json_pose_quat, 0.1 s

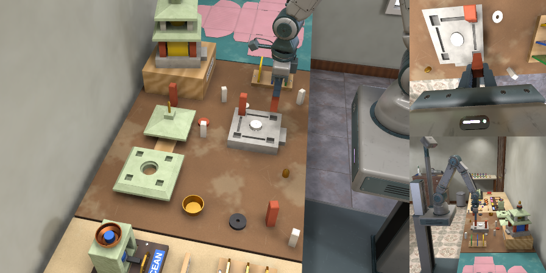R 405 -66 148, 0 0 -100, 7 -100 0, 21. Base. Camera 383 860 873, 18 -67 -72, -96 -26 0
{"arm": {"position": [0.405, -0.066, 0.148], "rotation": [0.000, 0.999, 0.033, -0.001], "gripper": 0.021}, "base": [0.000, 0.000, 0.000]}

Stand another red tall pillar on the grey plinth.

{"arm": {"position": [0.401, -0.060, 0.134], "rotation": [0.000, 1.000, 0.026, 0.000], "gripper": 0.011}}
